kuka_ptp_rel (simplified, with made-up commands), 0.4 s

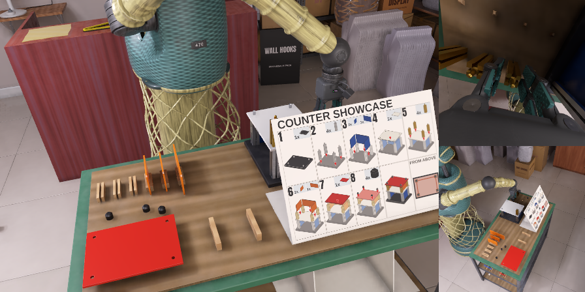R joints 119 -12 50 92 -53 -50 89, 620 276 852, -1 -1 -100, -17 -99 1, 40. Torso joints 611. Camera 1474 -425 1491, -78 29 -56, 39 92 -8

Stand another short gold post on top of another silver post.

PTP_REL {A1 -0.91, A2 -0.53, A3 -0.77, A4 -0.26, A5 -0.54, A6 0.88, A7 0.31}
